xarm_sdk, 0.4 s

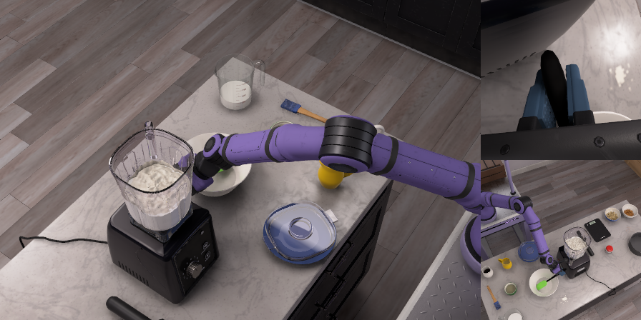R 1012 264 112, 51 45 -73, 86 -25 44, 14. Camera 209 1045 1574, 38 -51 -77, -81 -59 -1
arm.set_servo_cartesian([1012.5, 264.2, 111.9, 149.0, -31.3, 90.9])
arm.set_gripper_position(129)

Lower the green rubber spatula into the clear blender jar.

arm.set_servo_cartesian([1011.2, 244.6, 186.8, 148.6, -32.6, 90.6])
arm.set_gripper_position(1)
